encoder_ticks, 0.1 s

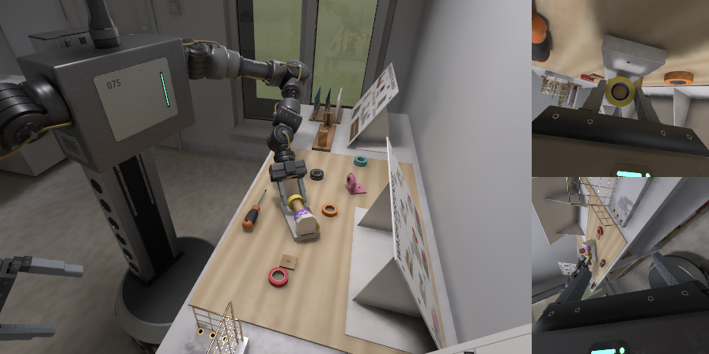R joints -33 70 48 126 -66 21 141, 378 -409 193, 42 65 -63, -17 -63 -76, 110. L joints 66 54 -99 122 -11 -32 79, 519 166 65, 58 -54 -60, 68 73 0, 49. Torso joints 680. Base. Camera 825 -440 641, -45 67 -59, 84 55 -2
1669,2844,2595,3482,1295,2288,3657,110,2803,2665,918,3437,1924,1681,2950,49,680,0,0,2048

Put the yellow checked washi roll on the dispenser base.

1669,2844,2594,3480,1295,2289,3656,110,2816,2618,927,3398,1898,1679,2979,42,680,0,0,2048
